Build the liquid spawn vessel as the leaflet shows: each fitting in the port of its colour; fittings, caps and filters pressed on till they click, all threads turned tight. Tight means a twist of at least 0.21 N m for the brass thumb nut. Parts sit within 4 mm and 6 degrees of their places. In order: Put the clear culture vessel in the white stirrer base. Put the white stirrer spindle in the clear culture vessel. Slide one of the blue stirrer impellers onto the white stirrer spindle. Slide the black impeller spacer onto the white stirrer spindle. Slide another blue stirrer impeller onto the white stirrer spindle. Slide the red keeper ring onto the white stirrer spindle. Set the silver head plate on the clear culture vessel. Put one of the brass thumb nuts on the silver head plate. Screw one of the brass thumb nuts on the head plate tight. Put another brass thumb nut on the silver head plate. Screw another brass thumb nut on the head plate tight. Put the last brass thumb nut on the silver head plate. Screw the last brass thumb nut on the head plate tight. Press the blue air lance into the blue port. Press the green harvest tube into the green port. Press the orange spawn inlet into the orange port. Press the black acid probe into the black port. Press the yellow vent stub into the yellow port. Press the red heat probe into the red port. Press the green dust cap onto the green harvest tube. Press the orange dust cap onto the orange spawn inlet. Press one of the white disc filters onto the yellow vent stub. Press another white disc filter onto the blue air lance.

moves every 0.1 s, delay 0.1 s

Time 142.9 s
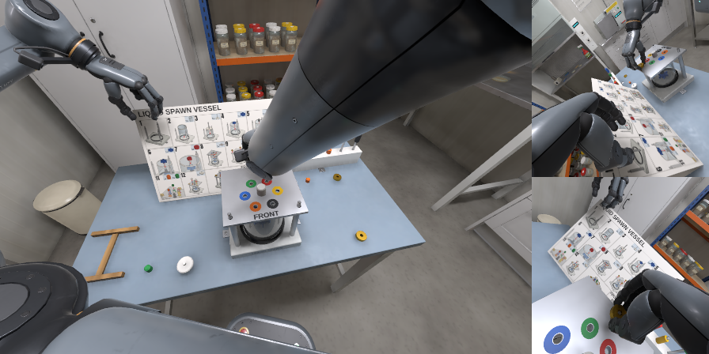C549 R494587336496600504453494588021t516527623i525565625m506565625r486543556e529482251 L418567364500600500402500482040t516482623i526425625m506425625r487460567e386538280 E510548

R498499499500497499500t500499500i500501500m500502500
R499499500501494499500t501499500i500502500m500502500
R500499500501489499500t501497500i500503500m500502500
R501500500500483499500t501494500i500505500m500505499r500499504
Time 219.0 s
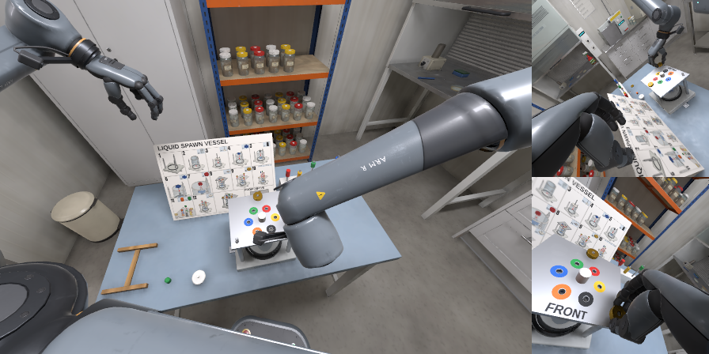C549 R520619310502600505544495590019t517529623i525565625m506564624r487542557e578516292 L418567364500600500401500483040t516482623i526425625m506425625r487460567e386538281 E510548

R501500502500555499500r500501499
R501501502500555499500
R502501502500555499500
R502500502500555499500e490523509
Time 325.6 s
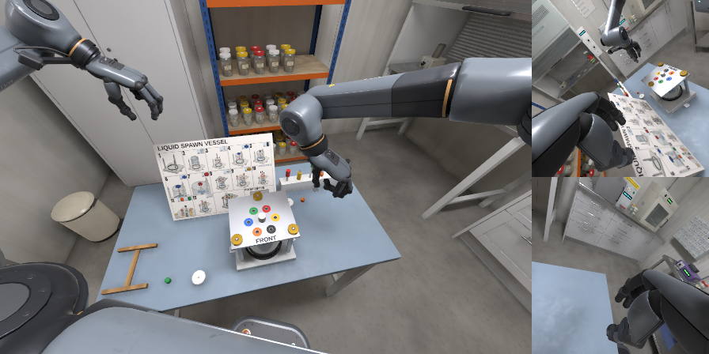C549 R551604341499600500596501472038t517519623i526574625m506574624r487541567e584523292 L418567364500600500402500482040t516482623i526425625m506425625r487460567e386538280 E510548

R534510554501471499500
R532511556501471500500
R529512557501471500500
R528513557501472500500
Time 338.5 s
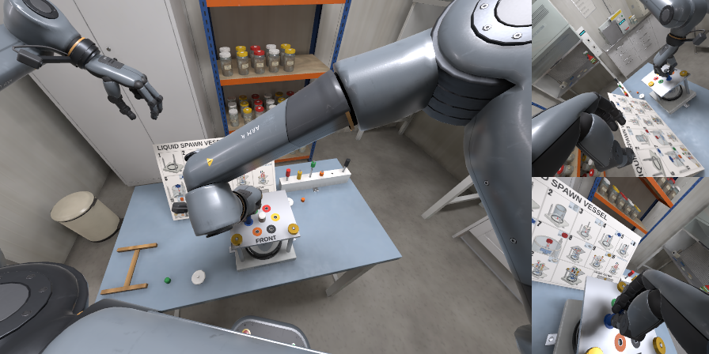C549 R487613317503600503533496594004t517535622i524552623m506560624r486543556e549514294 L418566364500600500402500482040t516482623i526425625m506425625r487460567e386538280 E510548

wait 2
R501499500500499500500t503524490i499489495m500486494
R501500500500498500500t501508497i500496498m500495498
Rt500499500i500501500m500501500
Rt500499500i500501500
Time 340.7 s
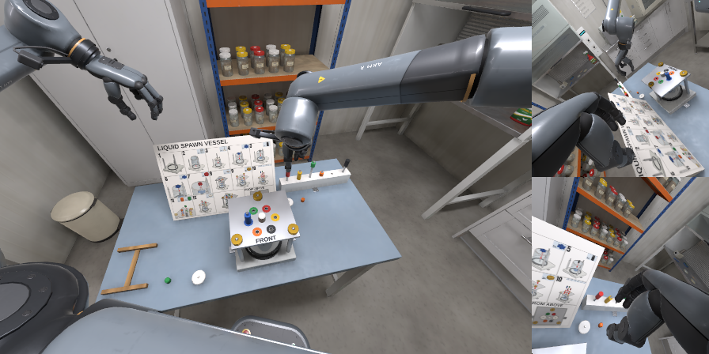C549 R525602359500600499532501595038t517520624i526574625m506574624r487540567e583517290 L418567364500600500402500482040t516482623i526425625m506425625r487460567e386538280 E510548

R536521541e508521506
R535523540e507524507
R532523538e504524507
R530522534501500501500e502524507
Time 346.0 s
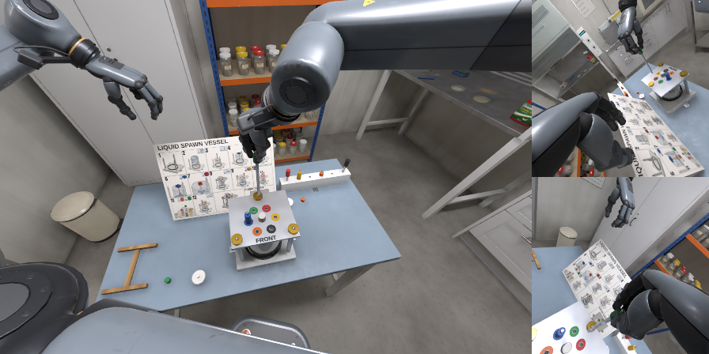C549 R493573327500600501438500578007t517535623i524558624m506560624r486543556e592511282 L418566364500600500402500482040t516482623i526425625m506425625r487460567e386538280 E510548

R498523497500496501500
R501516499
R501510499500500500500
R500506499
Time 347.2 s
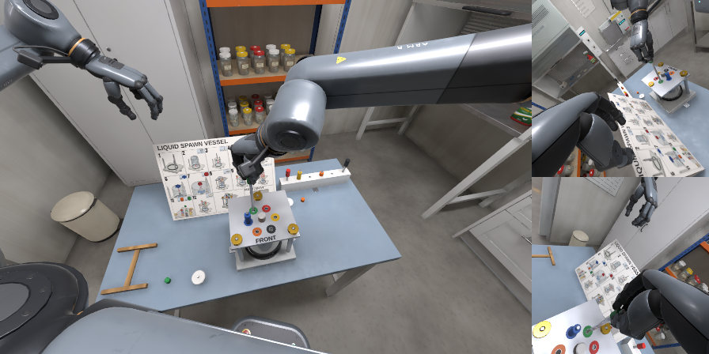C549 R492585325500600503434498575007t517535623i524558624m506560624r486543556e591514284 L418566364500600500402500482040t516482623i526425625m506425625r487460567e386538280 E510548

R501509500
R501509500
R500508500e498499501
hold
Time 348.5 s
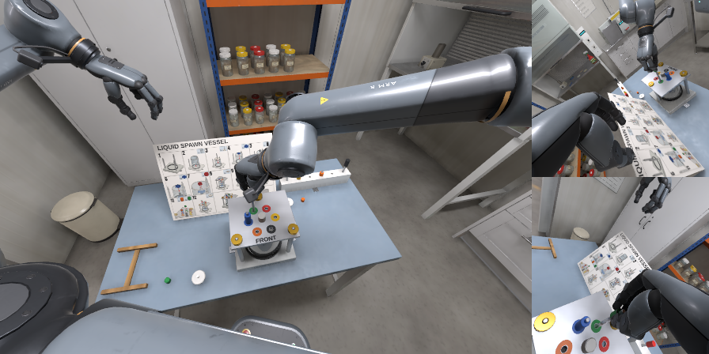C549 R492602325500600503434498575007t517535623i524558624m506560624r486543556e588520289 L418566364500600500402500482040t516482623i526425625m506425625r487460567e386538280 E510548

R501532499
R500530499
R500522500
R500516500
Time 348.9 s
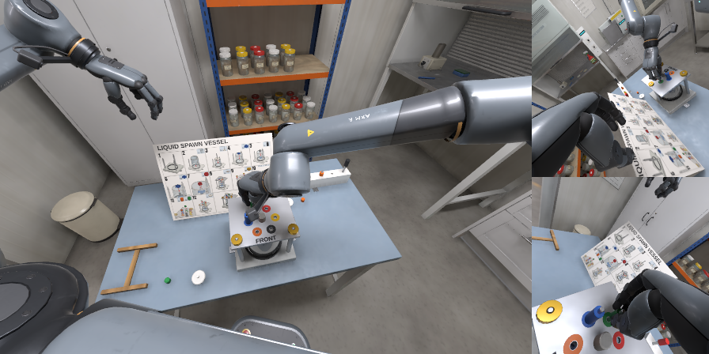C549 R492615325500600503434498575007t517535623i524558624m506560624r486543556e585526293 L418566364500600500402500482040t516482623i526425625m506425625r487460567e386538280 E510548

R500512499
R501512499e497504503
R501516499500500500500
R501519499
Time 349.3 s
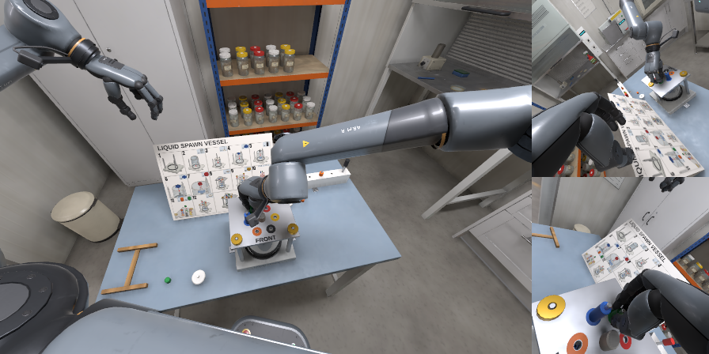C549 R492619326499600505434496575007t517535623i524557624m506560624r486543556e584528295 L418566364500600500402500482040t516482623i526425625m506425625r487460567e385538281 E510548

R501519499
hold
hold
R501512500
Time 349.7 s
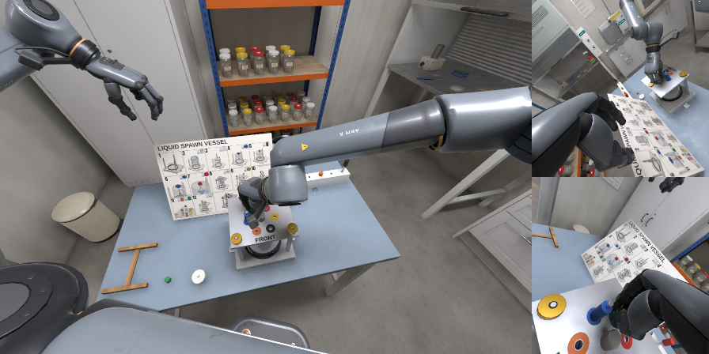C549 R491619326499600505434495575007t516535623i524557624m506560623r486543556e584528295 L418566364500600500402500482040t516482623i526425625m506425625r487460567e385538281 E510548

R501505500
R501501500
R501497500
R501497499
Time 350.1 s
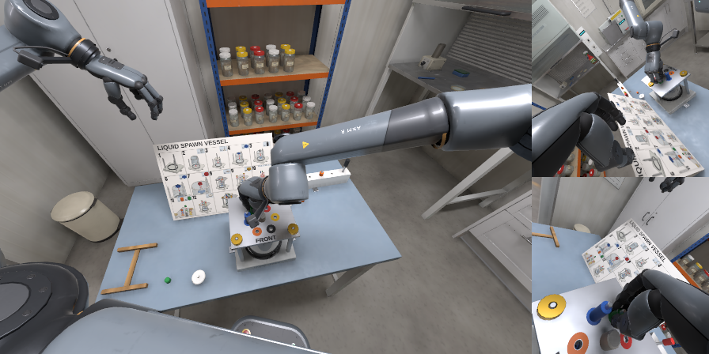C549 R492618325499600504434497575007t517535623i524557624m506560624r486543556e585527293 L418566364500600500402500482040t516482623i526425625m506425625r487460567e386538280 E510548

Rt504530487i499485494m500484493
Rt504531485i499484493m500483492
Rt505532485i499483493
Rt503525490i499487495m500486494
R500499500500499500500t501509497i500496498m500495498
R500500500500498500500t500499500i500501500m500501500
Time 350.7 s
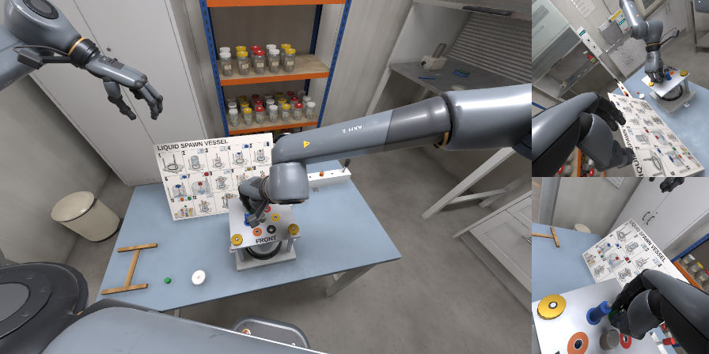C549 R492618325499600503434497575007t517535623i524558624m506560624r486543556e585527293 L418566364500600500402500482040t516482623i526425625m506425625r487460567e386538280 E510548

Rt500499500i500501500
Rt500499500i500502500m500502500
Rt500499500i500502500m500502500
R501498500t500495500i501506500m500506500r500499502
R501490499t500488500i501511500m500511500r500499505
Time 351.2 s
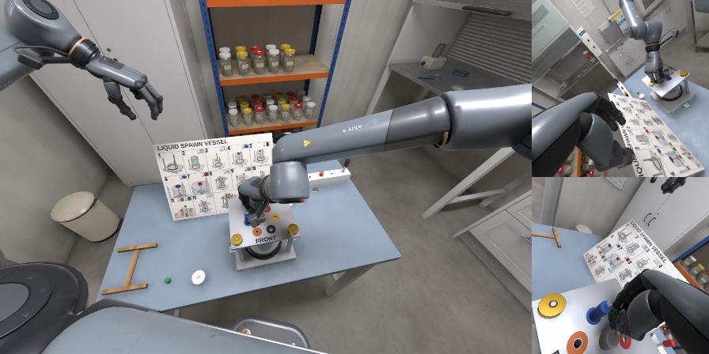C549 R492618325499600503433497574014t517532623i525561625m506563625r486543557e585526293 L418566364500600500402500482040t516482623i526425625m506425625r487460567e386538280 E510548

R501481500500501500500t500487500i501512500m500510500r500498506
R507473506498507500500t500488500i501508500m500506500r500498506
R515470515497515500500t500495500r500499505
R528480526497520499500t500499500
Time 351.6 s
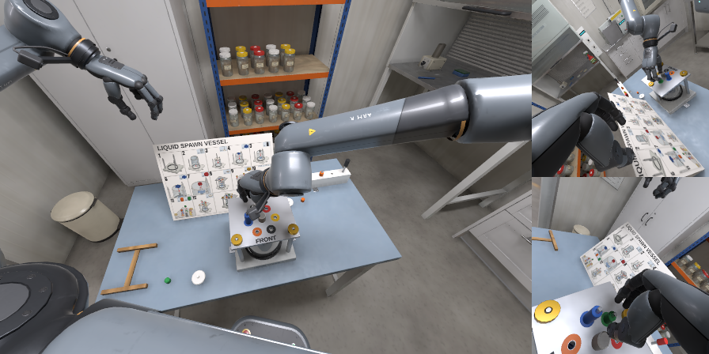C549 R494608327499600502438498579038t517519623i526574625m506574625r487540564e588521290 L418566364500600500402500482040t516482623i526425625m506425625r487460567e386538280 E510548

R538492536499522499500t500501500r500500502e513493490
R543502540500522500500e511499493
R544508541500521500500
R543513539500520500500
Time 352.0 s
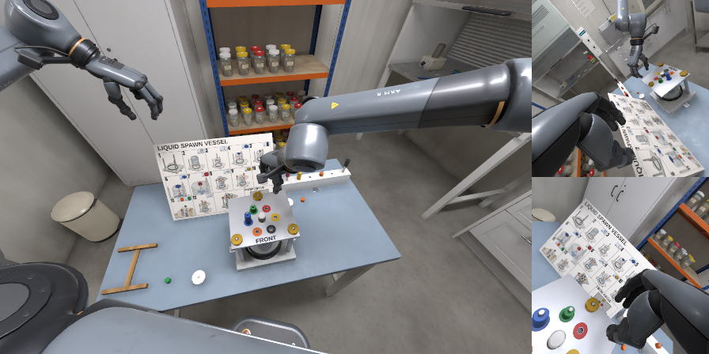C549 R511606342500600500467500594038t517519623i526574625m506574625r487540566e593521286 L418567364500600500402500482040t516482623i526425625m506425625r487460567e386538280 E510548

R543515539500520499500
R542517538500519499500
R541518538501518500500
R540520538501519500500
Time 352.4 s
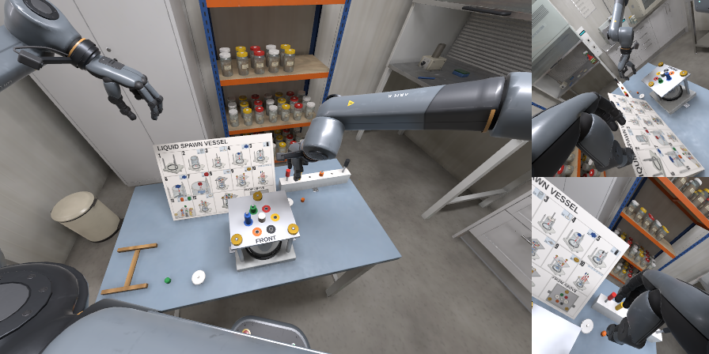C549 R529612360500600499496501600038t517519623i526574625m506574625r487540566e595527288 L418567364500600500402500482040t516482623i526425625m506425625r487460567e386538280 E510548

R541522537501519499500
R540524537500519499500
R538525536500519500500
R536526534501518500500
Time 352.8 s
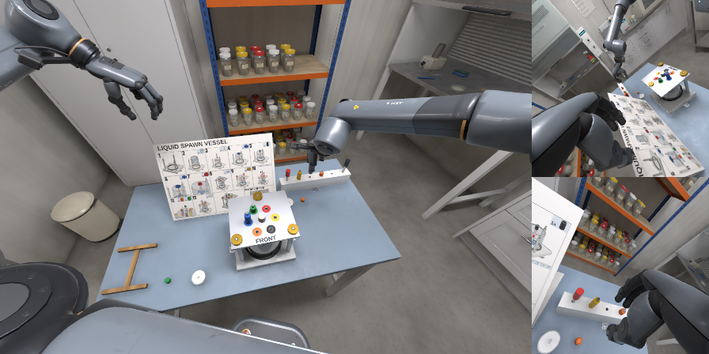C549 R547622376500600499525501597038t517519623i526574625m506574625r487540566e592536292 L418566364500600500402500482040t516482623i526425625m506425625r487460567e386538280 E510548

R533526530501517499500
R525523523501515499500
R516518516501512500500
R509514510501508500500
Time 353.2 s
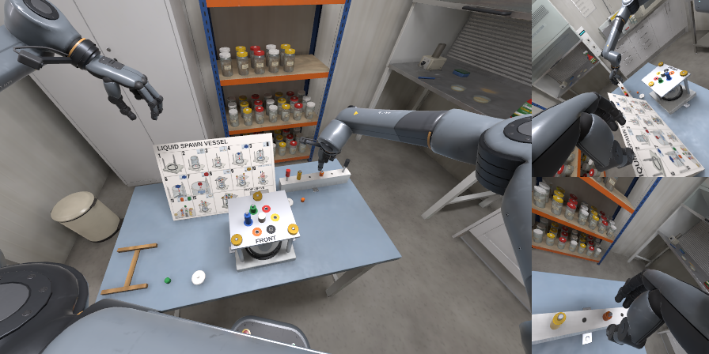C549 R560633388500600499548501588038t517519623i526574625m506574625r487540566e586546297 L418567364500600500402500482040t516482623i526425625m506425625r487460567e386538280 E510548

R505510505501505499500
R502507502501504499500
R501505501500503500500
hold
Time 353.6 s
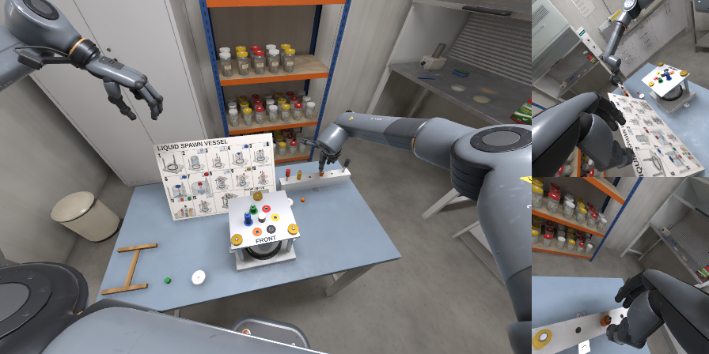C549 R563637390500600500555500583038t517519623i526574625m506574625r487540566e584549298 L418567364500600500402500482040t516482623i526425625m506425625r487460567e386538280 E510548

R500501500
hold
hold
R500506500t500502500i500497500m500497500
R500512500t500504500i500495500m500495500
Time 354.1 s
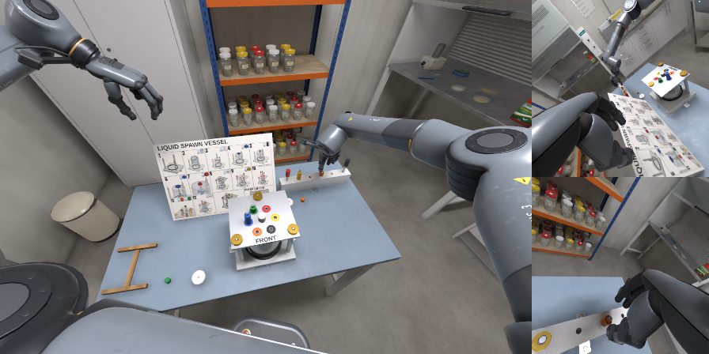C549 R563638391500600500555500583038t517519623i526574625m506574625r487540566e583550298 L418567364500600500402500482040t516482623i526425625m506425625r487460567e386538280 E510548

R500517500t500504500m500495500
R500518500501500500500t500504500i500495500m500495500
R500517500t500503500i500495500m500495500
R500514500t500503500i500495500m500495500
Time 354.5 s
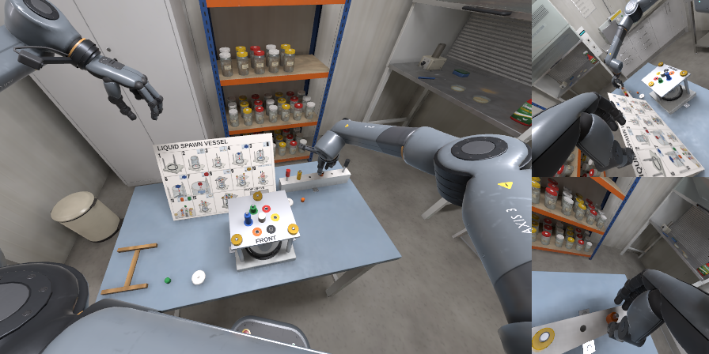C549 R563646390500600500555500583026t517524623i525567625m506567625r487540566e581555299 L418567364500600500402500482040t516482623i526425625m506425625r487460567e386538280 E510548

R500507500t500503500i500495500m500495500
R500502499t500504500i500495500m500495500
Rt500504500i500495500m500495500
Rt500504500i500495500m500495500
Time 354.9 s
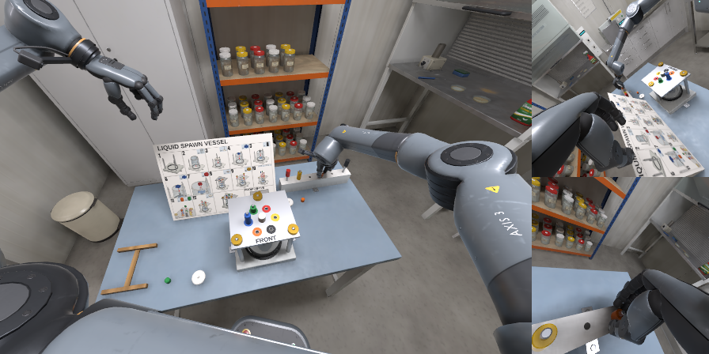C549 R563648390500600500555500583017t517527623i525562625m506561625r487540566e581556299 L418567364500600500402500482040t516482623i526425625m506425625r487460567e386538280 E510548

Rt500504500i499495500m500495500
R500500500t500504500i499495500m500499500
Rt499500500i500497500m500498499
Rt501513496i499494497m500492496r500500499
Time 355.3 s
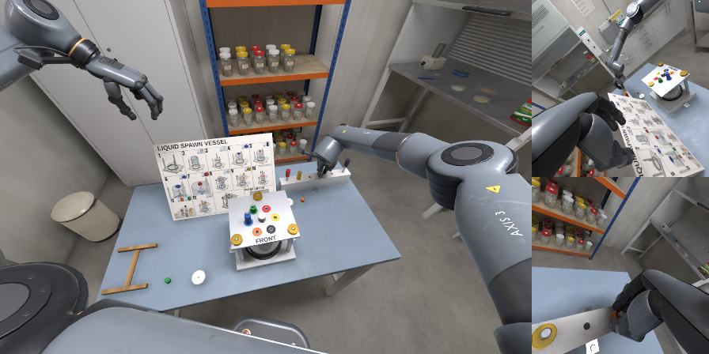C549 R563648391500600501555500583011t517530624i524557625m506559625r487540566e580556299 L418567364500600500402500482040t516482623i526425625m506425625r487460567e386538280 E510548

Rt503525490i499488494m500487493r500500497
R500499500t503526491
R500489500i499488495m500487494r500500497
R500478499r500500497
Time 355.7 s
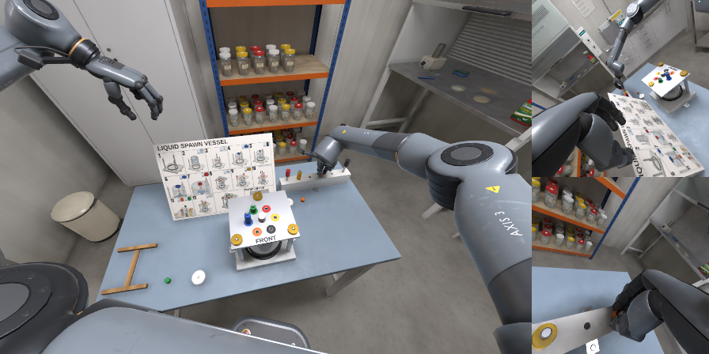C549 R563646390500600500555500583008t517532623i524556624m506558625r487540563e581555299 L418567364500600500402500482040t516482623i526425625m506425625r487460567e386538280 E510548

R495468493r500500497
R488462485r500500497e510464495
R479460475t503525490i499487495m500486493r500500497
R472461465t503528488i499485494m500484492
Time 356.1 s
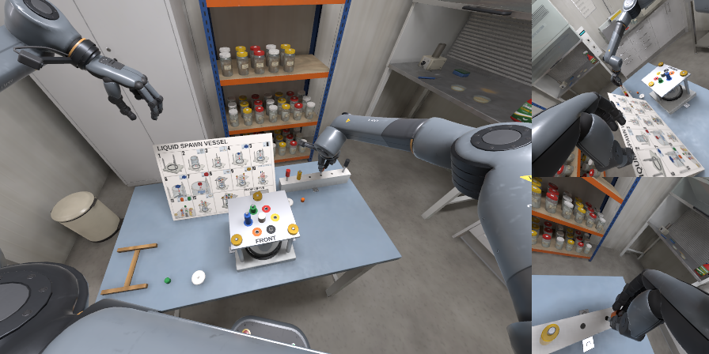C549 R557631384500600501555499583008t517533623i524556624m506558625r487540559e585541296 L418566364500600500402500482040t516482623i526425625m506425625r487460567e386538280 E510548

R468464460t504531486i499484493m500482491r500501498
R466467459t504532485i499483492m500481490
R465469458r500501499
R464470456r500501499
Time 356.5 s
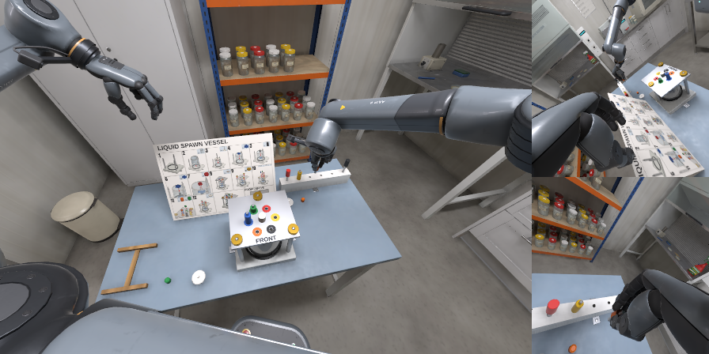C549 R545618369500600502555499583007t517533623i524556624m506558625r487541557e587527292 L418566364500600500402500482040t516482623i526425625m506425625r487460567e386538280 E510548

R464472456
R463473455
R463475455
R462477454498500499500
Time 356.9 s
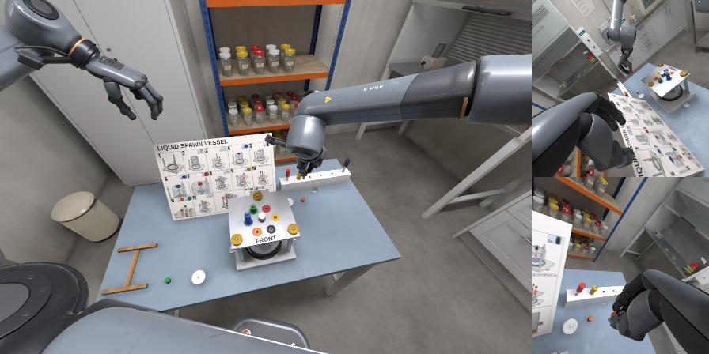C549 R529606350499600502555499583007t517533623i524556624m506558625r487542557e584517290 L418566364500600500402500482040t516482623i526425625m506425625r487460567e386538280 E510548

R461480453
R461482453e475483500
R461487453
R460493452
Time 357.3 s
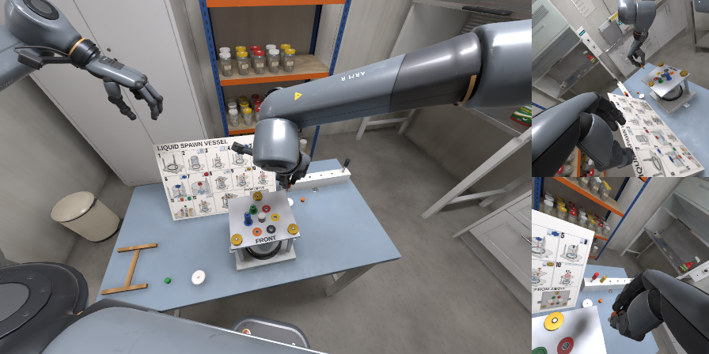C549 R512597330500600501555499583007t517533623i524556624m506558625r487542557e574510289 L418567364500600500402500482040t516482623i526425625m506425625r487460567e386538280 E510548

R462504454
R467515460
R478524473
R489527487
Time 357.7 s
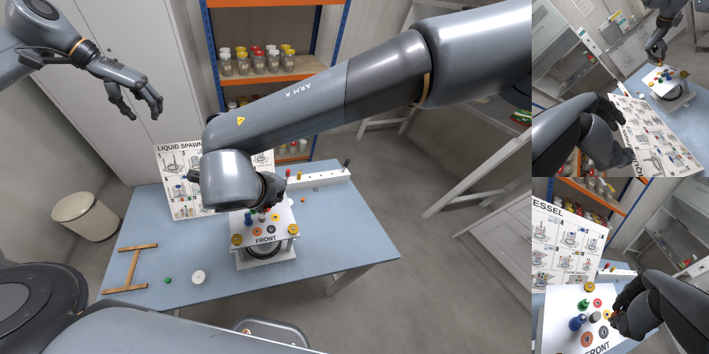C549 R497601311500600500555500583007t517533623i524556624m506558625r487542557e559511293 L418567364500600500402500482040t516482623i526425625m506425625r487460567e386538280 E510548

R497523496t503529487i499485493m500482490r500501500
R500516499t502522492i499488496m500486493r500501499
R501510499
R500506499i499488495
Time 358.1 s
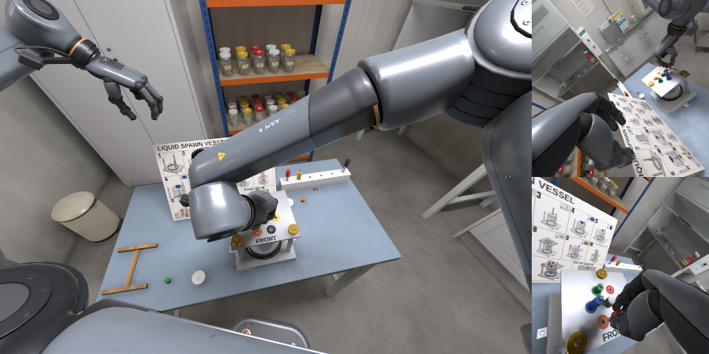C549 R495610309500600500555500583007t517533623i524556625m506558625r486543556e555516295 L418567364500600500402500482040t516482623i526425625m506425625r487460567e386538280 E510548

R500503500
hold
hold
hold
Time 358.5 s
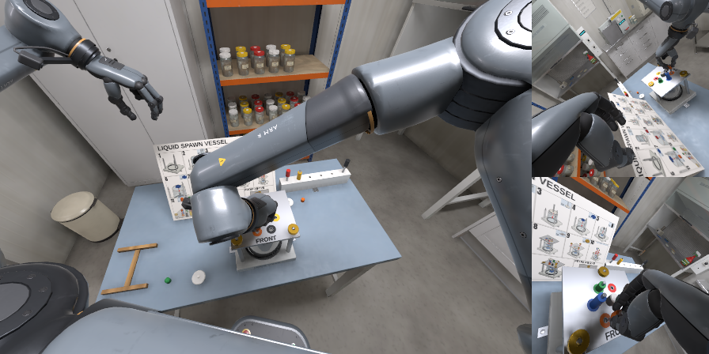C549 R496611309500600500555500583007t517532623i524556624m506558625r486543556e555516295 L418567364500600500402500482040t516482623i526425625m506425625r487460567e386538280 E510548

R500502501
R499506502500500499500
R499508501
R499508500
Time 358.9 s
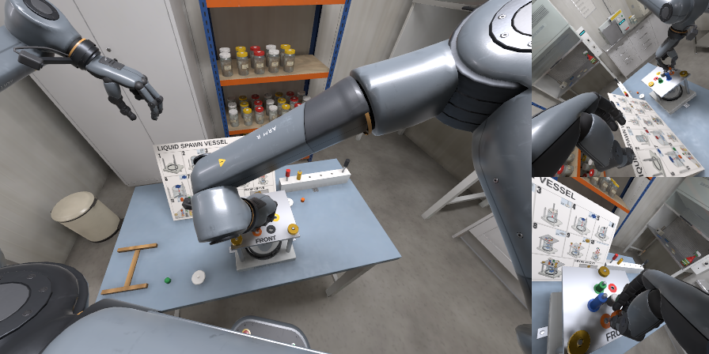C549 R495613310501600500555500583007t517532623i524556624m506558625r486543556e554517296 L418567364500600500402500482040t516482623i526425625m506425625r487460567e386538280 E510548

R500507500
R500506500
R500504500
hold
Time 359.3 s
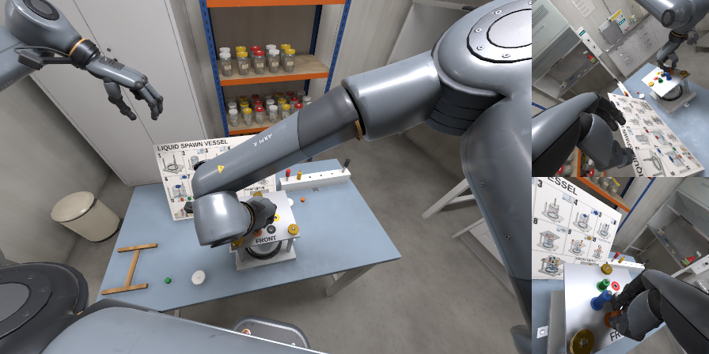C549 R495616310501600500555500583007t517532623i524556624m506558625r486543556e553519296 L418567364500600500402500482040t516482623i526425625m506425625r487460567e386538280 E510548

hold
hold
R500504499
R500508499
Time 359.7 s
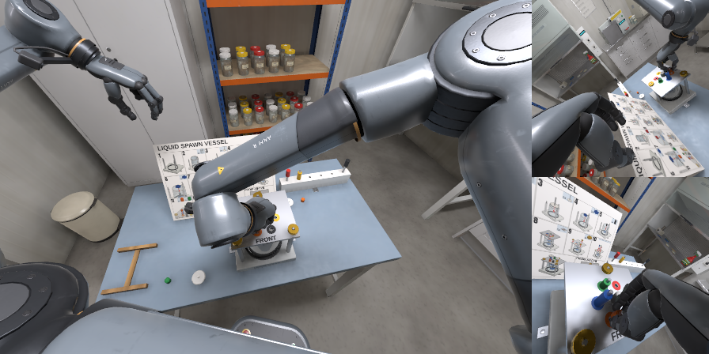C549 R495617310501600500555500583007t517532623i524556624m506558625r486543556e552519297 L418567364500600500402500482040t516482623i526425625m506425625r487460567e386538280 E510548

R501509500
R501509500
R501509500
R501512500t503526489i499487495m500485492r500500501
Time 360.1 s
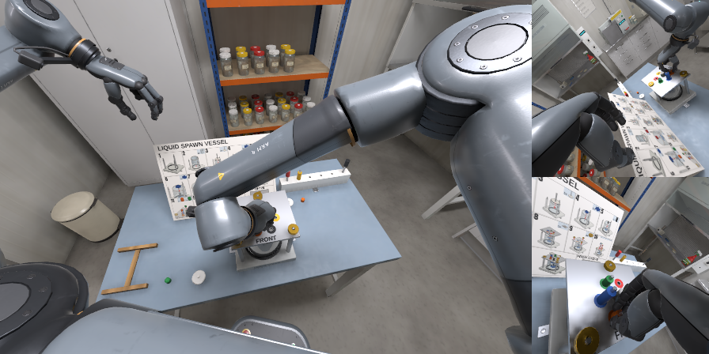C549 R495619310501600500555499583007t517532623i524555624m506557625r486543556e551521298 L418567364500600500402500482040t516482623i526425625m506425625r487460567e386538281 E510548

R501515500500500500500t504530487i499485494m500484492
R501517500t504533485i499484493m500483491
R501518500
hold
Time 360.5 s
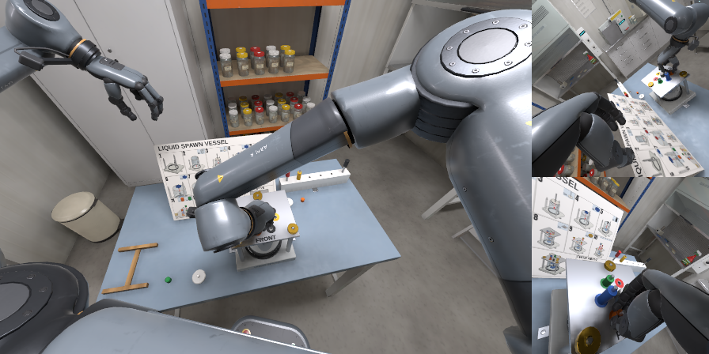C549 R495620311501600502555498583007t517533623i524554624m506557624r486543557e551522299 L418567364500600500402500482040t516482623i526425625m506425625r487460567e386538281 E510548

hold
R501510500
R501504500
R501500500
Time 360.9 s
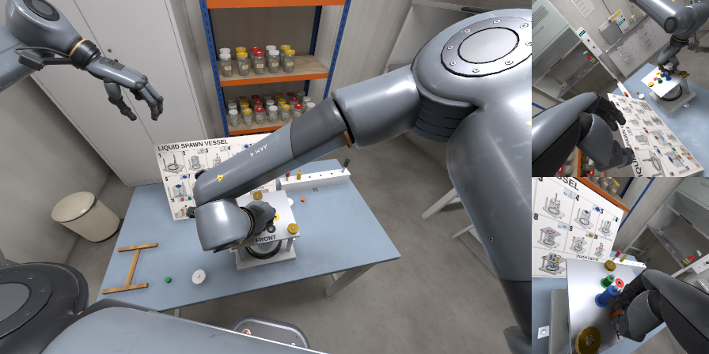C549 R495620310501600501555499583007t517533623i524554624m506557624r486543557e551521298 L418567364500600500402500482040t516482623i526425625m506425625r487460567e386538281 E510548

R501496499
R501496499
Rt503530487i499485493m500484492
Rt504533485i499484493m500482491
hold
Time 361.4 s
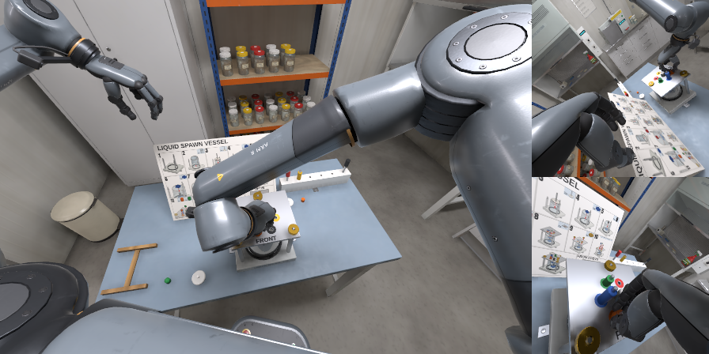C549 R495619309501600500555499583007t517533623i524555624m506557625r486543557e551521297 L418567364500600500402500482040t516482623i526425625m506425625r487460567e386538280 E510548

Rt503525490i499488495m500486493
R501498500500499500500t501509498i500496499m500495498
R501499500t500499500i500501500m500501500
R501499500500499500500t500499500i500501500
Rt500499499i500502499m500502499
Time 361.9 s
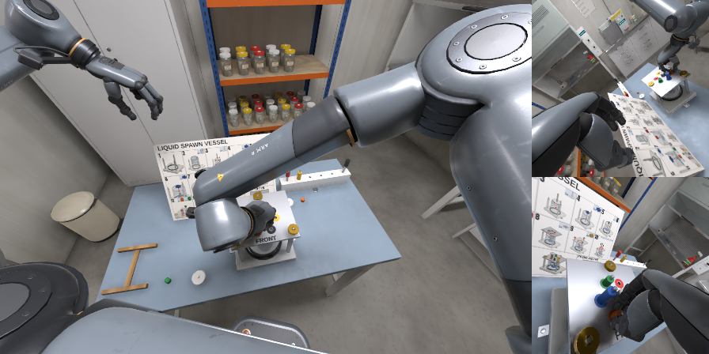C549 R495619310501600500554499584011t518530623i524557625m506559625r486543557e551521297 L418567364500600500402500482040t516482623i526425625m506425625r487460567e386538280 E510548

Rt500499499i500502499m500502499
R501498499t499496500i501508500m500507500r500499501
R501490500t499490500i502516500m500513500r500499505
R502480501t499490500i502521500m500513500r500498506
